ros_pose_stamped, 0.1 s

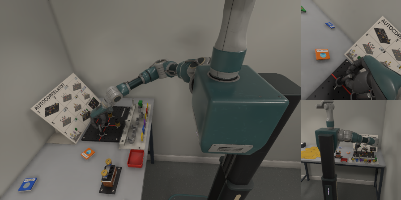R 588 -227 82, 6 4 -100, 97 24 7, 8, tips 14 35 124, 24 61 126, 6 55 124, -10 43 56, -22 42 51. Base. Camera 207 386 698, 10 -81 -57, -99 -9 -5
pose: {position: {x: 0.5884, y: -0.2268, z: 0.0821}, orientation: {x: 0.615, y: 0.788, z: 0.033, w: 0.011}}
gripper: {position: 0.0079}
thumb: {thumb_x: 0.0145, thumb_y: 0.0353, thumb_z: 0.1242}
index: {index_x: 0.0237, index_y: 0.0614, index_z: 0.1258}
middle: {middle_x: 0.0059, middle_y: 0.0551, middle_z: 0.1245}
ring: {ring_x: -0.0097, ring_y: 0.0428, ring_z: 0.0558}
little: {little_x: -0.0220, little_y: 0.0417, little_z: 0.0507}
base: {forward: 0.0000, left: 0.0000, turn_left: 0.000}

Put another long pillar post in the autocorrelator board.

pose: {position: {x: 0.5884, y: -0.2266, z: 0.0834}, orientation: {x: 0.615, y: 0.788, z: 0.033, w: 0.011}}
gripper: {position: 0.0165}
thumb: {thumb_x: 0.0145, thumb_y: 0.0320, thumb_z: 0.1243}
index: {index_x: 0.0237, index_y: 0.0643, index_z: 0.1257}
middle: {middle_x: 0.0059, middle_y: 0.0615, middle_z: 0.1255}
ring: {ring_x: -0.0097, ring_y: 0.0423, ring_z: 0.0593}
little: {little_x: -0.0220, little_y: 0.0407, little_z: 0.0537}
base: {forward: -0.0001, left: 0.0001, turn_left: 0.000}
